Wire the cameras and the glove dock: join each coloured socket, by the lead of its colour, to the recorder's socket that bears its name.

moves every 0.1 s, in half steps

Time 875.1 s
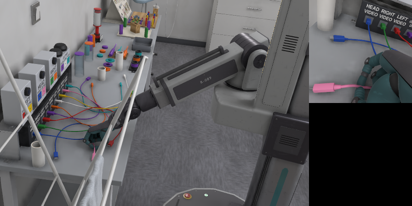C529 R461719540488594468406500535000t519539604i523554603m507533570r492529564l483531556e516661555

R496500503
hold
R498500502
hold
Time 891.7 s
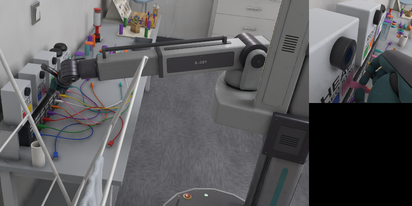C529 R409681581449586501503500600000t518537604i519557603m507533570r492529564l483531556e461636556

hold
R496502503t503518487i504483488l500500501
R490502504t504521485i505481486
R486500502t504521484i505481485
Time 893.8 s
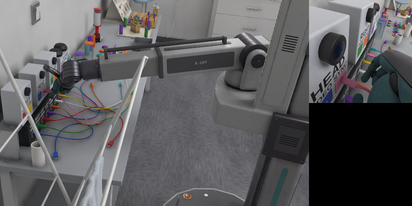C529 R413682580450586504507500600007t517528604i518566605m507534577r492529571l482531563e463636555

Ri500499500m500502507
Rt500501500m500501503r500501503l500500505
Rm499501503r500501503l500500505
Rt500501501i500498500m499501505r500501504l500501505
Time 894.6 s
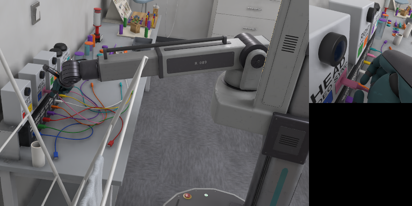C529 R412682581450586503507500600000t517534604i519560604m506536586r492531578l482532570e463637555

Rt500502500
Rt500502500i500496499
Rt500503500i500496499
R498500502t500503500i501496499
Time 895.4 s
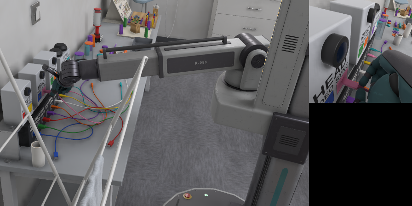C529 R411682581450587504507500600000t516538603i519556604m506535585r492531577l482532569e462636555

R488500500t503513492i503486490m501498496r500499496
R486500500m500498496r500499496l502499496
Rm500498496r500499496l501499496
Rm500499496r500499496l501499496
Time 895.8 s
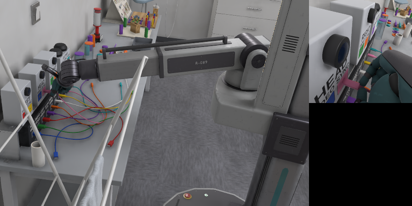C529 R411681581450586504508500600000t515539602i519556604m507533579r492529572l483530563e462637555

Rm500499496r500499496l501499496
Rm500499496r500499496l501500497
hold
R492500499t504506498i502492494m500500501r499500500l500501501
R496500501500498498500t503497500i500502499m500502505r500501503l500501505
R498500500t502490503i498510501m500503509r499503506l499502510
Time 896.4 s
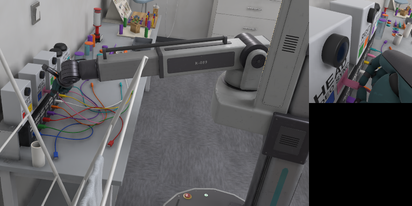C529 R411682581450586504507500600000t515539603i520557604m507532577r492528570l484530560e462637555

R498498500t502488502i498512502m500503509r500502506
Rt502489503i498511502m500501503r500502504
R500500502t501496500i499504501m499501502r500500502
Rm499501501l500501502
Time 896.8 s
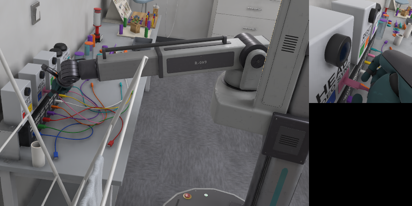C529 R411681580450587503507500600009t518527605i518568605m507535585r492531578l482532569e462636555

Ri500499500
hold
hold
R512484502r500500499
R526466500
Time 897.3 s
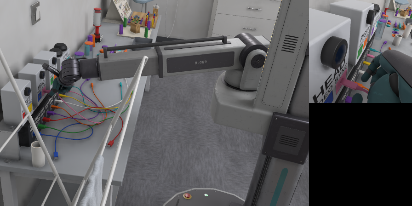C529 R412680580451587503507500600010t518528604i518568606m506536586r491531579l482532570e463635555

R536452496500496500500
R539450491500492500500
R536466486500482500500
R529482479500470500500
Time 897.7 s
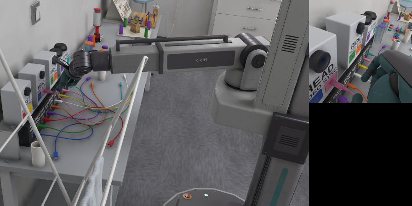C529 R421671577450587499497500600009t518528604i518568606m506536586r491531579l482532570e473627555

R522494474500464500500
R518500473498462500500
R516502473498462500500
R518502475500462500500
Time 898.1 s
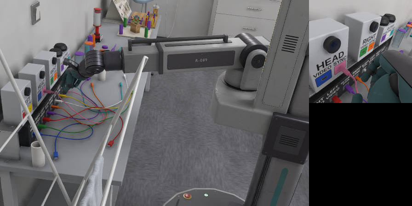C529 R425671570453587485469500595009t518528604i518568606m506536586r491531579l482532570e484627557

R518502475500462500500
R518502475498462500500
R516500473498462500500
R516500473500462500500
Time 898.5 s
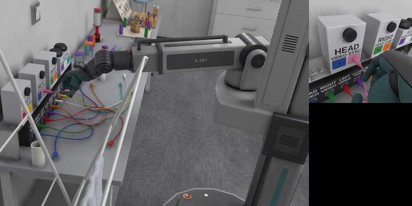C529 R429671564459587472444500583009t518528604i518568606m506536586r491531579l482532570e492627560

R516502473500462500500
R516502475498462500500
R516502475498462500500
R516502473498462500500
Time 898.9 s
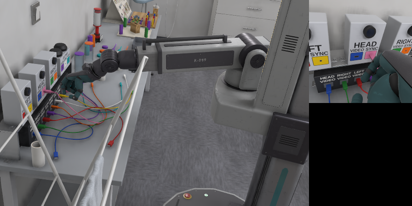C529 R433672557468587462423500564009t518528604i518568606m506536586r491531579l482532570e496627563

R516502473500462498500
R516502475500460498500
R516502473498460500500
R516502473498462500500
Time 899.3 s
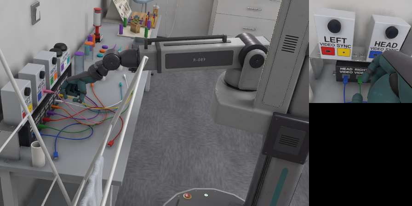C529 R436672550480587454408500540009t518528604i518568606m506536586r491531579l482532570e498627567

R516502473500462500500
R516502473500462498500
R515502471500460498500
R515502471498460500500
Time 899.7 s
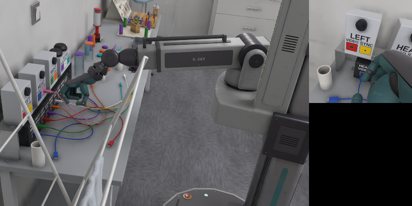C529 R440672543494587451401500513009t518528604i518568606m506536586r491531579l482532570e497628569

R515502471498462500500
R515502471500462498500
R513506471500460498500
R508514472498462498500
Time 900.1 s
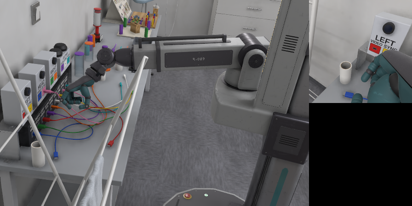C529 R444673537508587451401500484009t518528604i518568606m506536586r491531579l482532570e493628570

R490540479498468500500
R473564486500476500500
R461576494500486500500
R456578501
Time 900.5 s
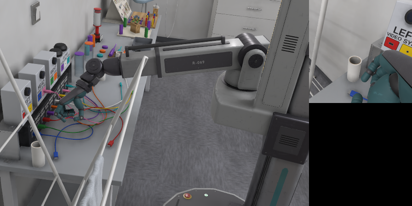C529 R438687534515587452405500470009t518528604i518568606m506536586r491531579l482532570e482638570

R457580507
R457580507500500500500
R454578506
R456576505
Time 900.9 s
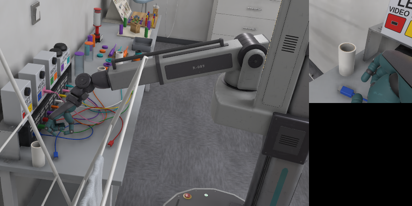C529 R430702534515586452405500469009t518528604i518568606m506536586r491531578l482532570e472653571

R463566506
R472550505
R484528503
hold
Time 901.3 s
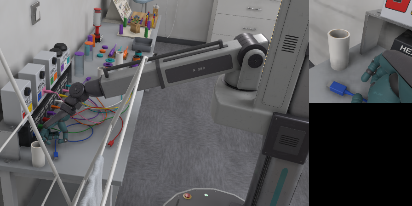C529 R424713535515587452405500469009t518528604i518568606m506536586r491531578l482532570e466663572

hold
hold
hold
hold
R506506489500498498500
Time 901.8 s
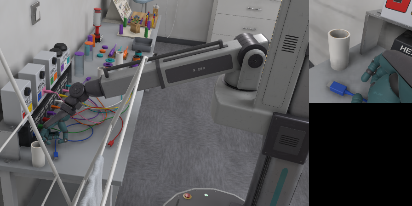C529 R424713535515587452405500469009t518528604i518568606m506536586r491531579l482532570e466663572

R512512474500494498500
R515516467500492500500
R513516471500494500500
R509518480
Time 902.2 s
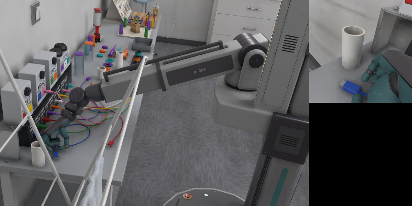C529 R427716529518587453406500465009t518528604i518568606m506536586r491531579l482532570e466666567

R504518487498498500500
R503518493r500500499
R502518498
R502512500l501500501
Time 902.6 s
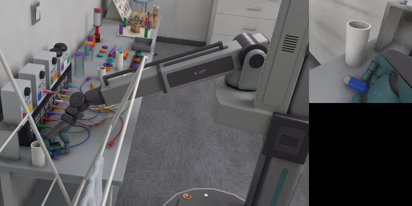C529 R427720527518586453406500465009t518528604i518568605m506536586r491531578l482532570e467669566

Rr500500499
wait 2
R500504500t500503500i500497500
R500502500t499505500i500496500
Ri500496500
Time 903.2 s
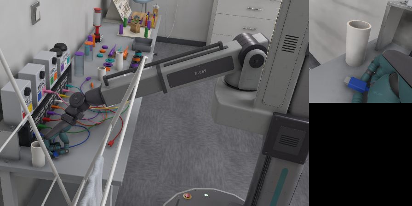C529 R427720527517587453406500465006t518530604i518566605m506536586r491532578l482532571e467669565

Ri500496500
Rt500502500i501495500
R500502502i501495499
Ri500500499
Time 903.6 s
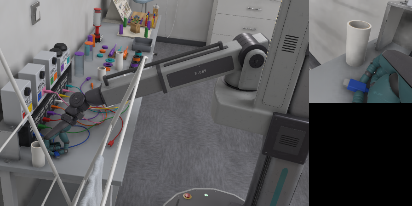C529 R427720527518586453406500465001t518533604i519561605m506536586r491532578l482532571e467669565

Rt500506496i501492495m500500499r500499498l500500499
Rt501514492i503485490m501498496r500499496l501499497
Rt502519488i504480486l502499496
Rt502520488i504481487m500498496r500499496l502499496
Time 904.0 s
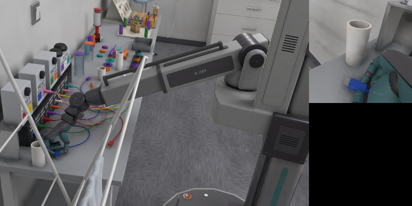C529 R427720527518586453406500465000t518534604i519559603m507534583r492531576l482531568e467669565

Rm500498496r500499496l502499496
R500500502t502521487m500499496r500499496l501499496
R500492502m500499496r500499496l501499496
R500482502m500499496r500499496l501500496
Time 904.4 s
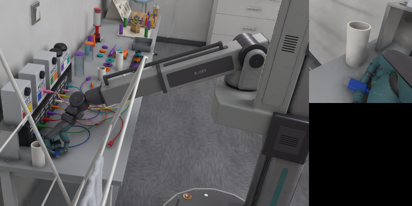C529 R427719527518586453406500465000t517534605i519559603m507533578r492529571l483530562e467669565

R500476502t502519487i503483488m500499496r500499496
R498478502t502515491i503486492m500499496r500499496l501500497
R498486502t501510494i501490495m500499496r500499496l501500497
R498492502t501511493i502489494m500500496r500500496
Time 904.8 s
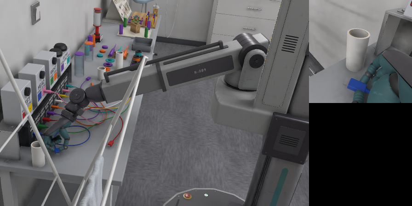C529 R428715527518586453406500465000t518534605i519559604m507531573r492528567l483530558e467665565

Rt501513492i503487492r500500496l500501499
Rt502515490i504485490m500501498l500501499
R500498502t502518488i504482488m500501498
R508484501t502520486i504481486r500501498
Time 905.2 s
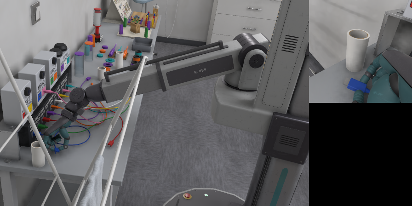C529 R428715527518586453406500465000t518534605i519559604m507532570r492528565l483530556e467665565

R518468501t503521486i505480486
R525458502500506500500
R526454500500514498500
R520454501500524498500
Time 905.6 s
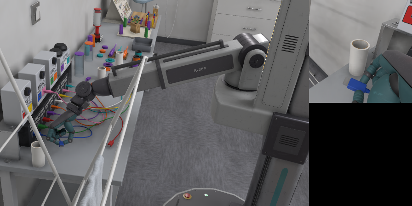C529 R432707527516586452405500469000t518534605i519559604m507533570r492529564l483531557e473658565

R513456504498534500500
R509458505498538500500
R509458505498538498500
R509458505500538498500
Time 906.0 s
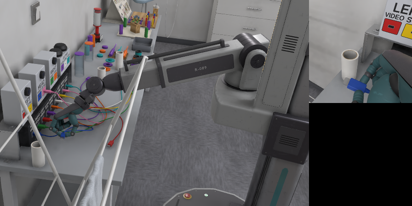C529 R434697527502586448400501499000t518534605i519559604m507533570r492529564l483531557e484650561

R509458505500538500500
R509458505498538500500
R509458505498538498500
R509460503498538498500
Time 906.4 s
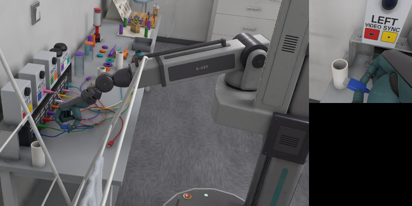C529 R436688528488585449404502526000t518534605i519559604m507533570r492529564l483531557e493642555

R509460503498538500500
R509458503500538500500
R509460505500538498500
R507460507498540498500
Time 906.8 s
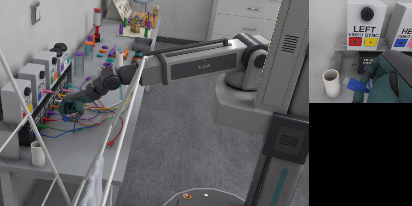C529 R437680528476585453413503549000t518534605i519559604m507533570r492529564l483531557e499634548

R505462507498540498500
R502466514498538498500
R498472523500538498500
R493478532500538498500
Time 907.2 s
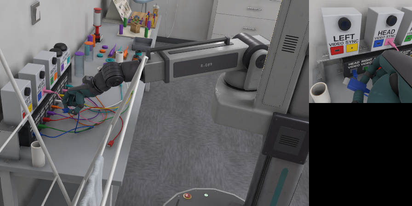C529 R438672532464585462433504574000t518534605i519559604m507533570r492529564l483531557e501628542

R490484538498538500500
R486490549498538500500
R481494556500538498500
R478498561500538498500
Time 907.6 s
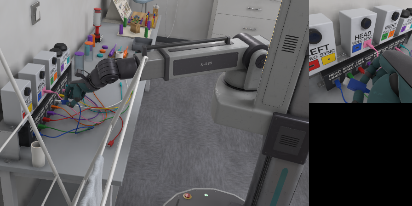C529 R435670541456585471452505588000t518534605i519559604m507533570r492529564l483531557e497626541

R478500562500538498500
R478500564498540498500
R478500564498540498500
R476502563500538498500
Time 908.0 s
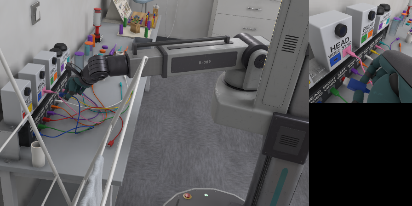C529 R430670556449585485483508598000t518534605i519559604m507533570r492529564l483531557e488625544

R474504561500536498500
R465512555500532500500t502520487i504482487
R457522544500524500500t502518488i504484489r500500498
R450534529500514498500t501513492i503488493r500499498l501500499
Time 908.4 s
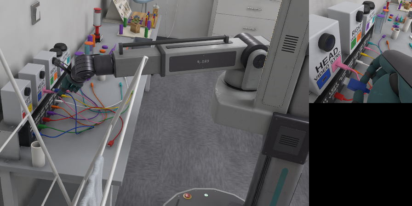C529 R422674567448585495504508600000t518534605i519559604m507533570r492529564l483531556e476627547

R448540517500506498500t501510494i502490495
R451538508500502500500i502490494l501500500
R461530507t501513492i503487492
R478518504t501512493i503488493
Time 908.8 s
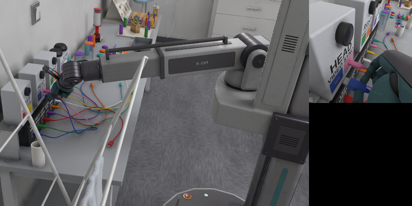C529 R412681569448585496505508600000t518534605i519559604m507533570r492528563l483531555e465634548

Rt500510494i502489494
Ri501489493l501500501
R500498502t501511494
hold
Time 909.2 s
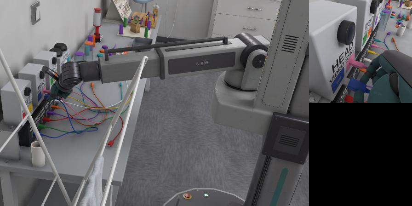C529 R412681569448585496505508600000t517534605i519559604m507533570r492528563l483530556e464635548

hold
R490500502
R484500501502500500500
R484500501
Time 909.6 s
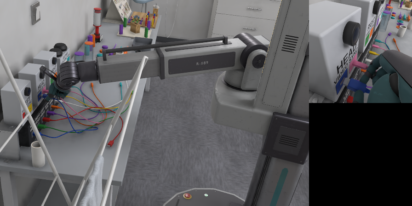C529 R410681569448585497505507600000t517534605i519559604m507533570r492528563l483530556e463635548

R490500502
R492500503
R492500503
R492500503t502513493i502487492r499501500
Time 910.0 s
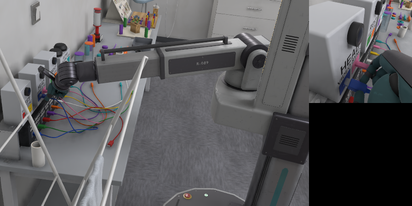C529 R409681569448585497505507600000t516534605i519559604m507533570r492528563l483530556e461635547

Rt503515491i503485490
Rt504517490i502484489
Rt505518488i501482487
Rt505520487i503481486r500500499
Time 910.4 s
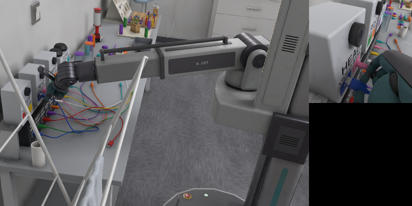C529 R409681569448585497505507600000t517534605i519559604m507533570r492529564l483530556e461635548

Rt504521486
hold
R500500502
R506500501
